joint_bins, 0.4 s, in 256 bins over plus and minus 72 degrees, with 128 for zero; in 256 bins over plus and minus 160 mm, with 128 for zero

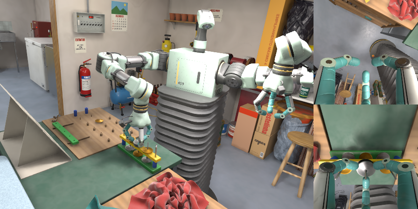R joints 93 17 -101 97 -117 95 5, 479 -30 902, 0 0 -100, -69 -72 0, 39, tips 0 -27 133, 24 13 133, -24 15 133. L joints 149 78 -120 118 -121 140 -63, 323 421 1118, 0 0 -100, 64 -77 0, 31, tips 0 23 132, 20 -12 133, -20 -12 133. Torso joints 351. Base. Camera 1163 463 1410, -80 -49 -36, -54 84 8

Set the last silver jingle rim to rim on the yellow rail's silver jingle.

127 128 128 128 127 127 129 79 128 121 130 134 132 130 122 132 130 128 128 128 128 128 128 128 55 128 128 128 128 128 128 128 128 128 128 128 128 128
